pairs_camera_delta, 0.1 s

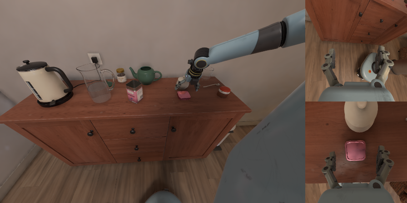R 209 -81 643, -2 46 89, 100 -3 4, 104. L -514 353 208, 26 -9 96, 94 -20 -28, 104. Camera 1221, 0 -76 -66

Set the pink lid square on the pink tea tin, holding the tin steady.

R: position x=-1 y=+23 z=+19 rotation rx=+0.3 ry=+0.0 rz=-0.2 | L: position x=+0 y=+0 z=+0
